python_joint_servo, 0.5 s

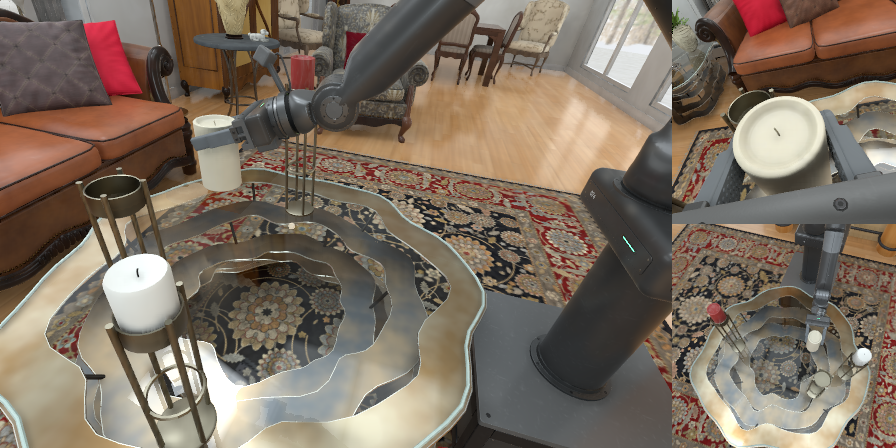R joints -25 52 -11 89 12 -29 1, 866 221 882, 93 14 -34, 14 -99 0, 64. Camera 532 719 1109, 17 -81 -57, -96 -26 8
arm.servo_j([-0.439, 0.901, -0.197, 1.558, 0.215, -0.513, 0.015])
arm.gripper.move(0.064)

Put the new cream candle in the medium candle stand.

arm.servo_j([-0.376, 1.023, -0.125, 1.098, 0.116, -0.199, 0.004])
arm.gripper.move(0.054)
